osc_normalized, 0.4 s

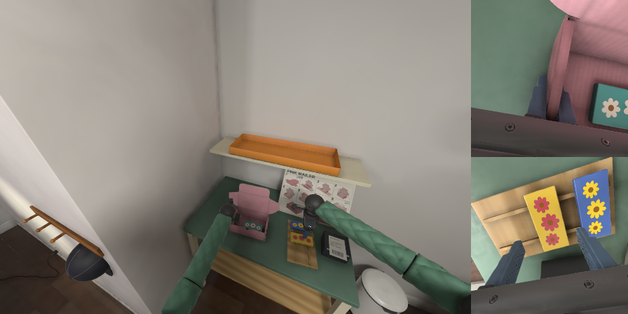R 750 -332 113, 3 0 -100, 96 -26 3, 72. L 864 66 25, 50 -12 -86, -24 -97 0, 9. Base. Camera 154 3 910, 86 7 -51, 7 -100 0

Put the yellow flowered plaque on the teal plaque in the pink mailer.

[-0.083, 0.017, -0.187, -0.108, -0.317, 0.075, -0.31, -0.003, -0.003, 0.004, 0.000, 0.000, 0.000, 1.00, 0.000, 0.000, 0.000]
